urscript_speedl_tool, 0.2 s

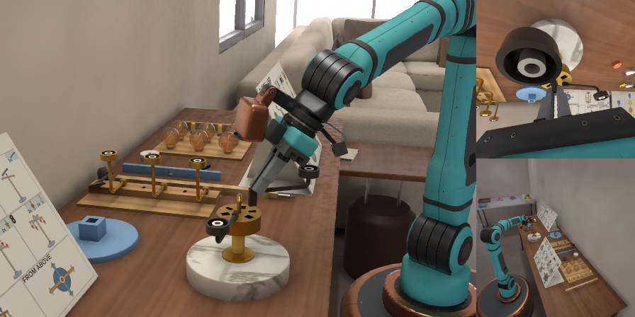R 44 365 925, -54 83 -14, 27 2 -96, 7. Base. Camera 537, 1 32 95, 100 -2 0

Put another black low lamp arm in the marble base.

speedl(in_tool([0.022, -0.001, 0.032, -0.01, 0.01, 0.06]), a=5)
rq_move(255)
set_base([0.000, 0.000, 0.00])
